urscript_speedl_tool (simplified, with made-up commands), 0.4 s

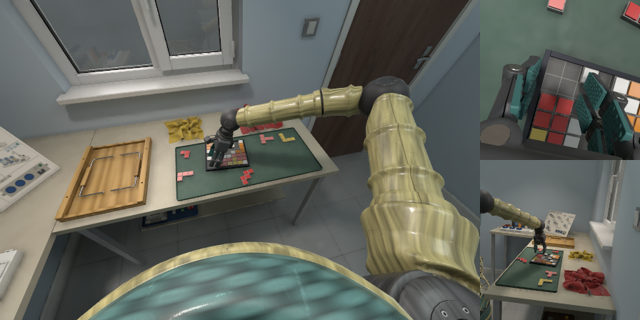R -123 642 577, -38 92 -6, -15 0 99, 55. Camera 701, 0 75 66, 100 0 0

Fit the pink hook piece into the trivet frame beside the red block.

speedl(in_tool([0.233, -0.070, 0.081, 0.01, 0.02, -0.02]), a=5)
rq_move(122)
